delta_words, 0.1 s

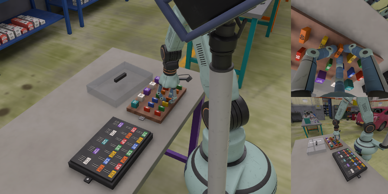R 105 867 1091, 0 100 -1, -51 -1 -86, 16, tips 0 -15 146, 14 8 147, -14 9 147. Base. Camera 904, 0 62 79, 100 0 0

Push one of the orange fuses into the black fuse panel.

R right 0 close 5t500501500i496498500m501499500 B500500500
